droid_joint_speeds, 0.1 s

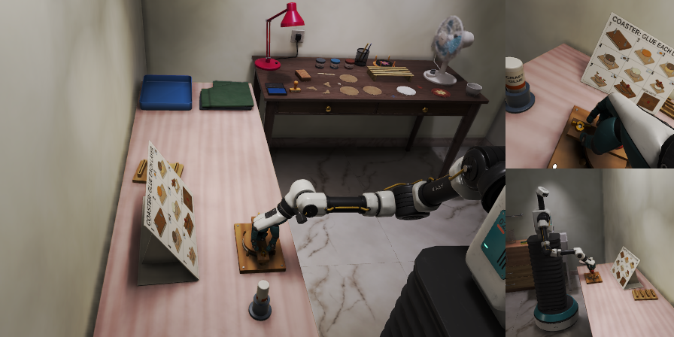R joints -1 35 92 45 -51 3, 451 -396 77, 4 21 -98, 100 -3 3, 12, tips 15 28 124, 15 66 125, 7 43 73, -10 41 66, -22 40 59. Torso joints 456. Base. Camera 633 494 1079, -11 -79 -61, -99 8 8

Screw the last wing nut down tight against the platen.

[-0.02, 0.07, 0.14, -0.01, -0.08, 0.13, 0.87, 0.000, -0.034, -0.001, 0.002, 0.030, -0.002, 0.000, 0.000, 0.000, 0.000, 0.000, 0.000, 0.000, 0.000, 0.000, 0.000, 0.000, 0.000, 0.00]
